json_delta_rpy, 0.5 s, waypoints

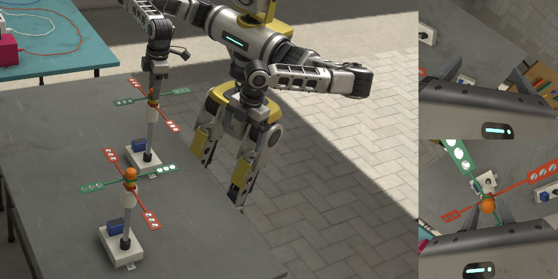R 444 -29 320, 0 0 -100, 49 87 0, 42. L 400 300 319, 0 0 -100, 0 100 0, 110. Base. Camera 1427 948 1177, -65 -48 -59, -67 72 15

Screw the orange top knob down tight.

{"right": {"position": {"x": -0.2, "y": 0.0, "z": -0.3}, "rotation": {"roll": 0.0, "pitch": 0.0, "yaw": 56.7}}, "left": {"position": {"x": -0.1, "y": 0.0, "z": -0.9}, "grip": 0.64}, "base": {"forward": -0.2, "left": 0.0, "turn_left": 0.0}}
